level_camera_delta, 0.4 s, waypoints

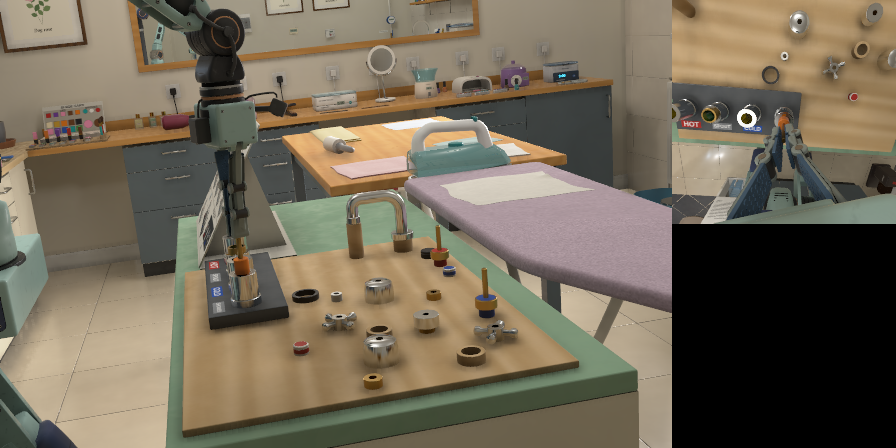R -179 277 1175, -2 100 -1, 50 0 -87, 7. Base. Camera 436, -2 24 97, 99 10 0

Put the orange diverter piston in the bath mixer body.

R500508500500500500493 B500500500
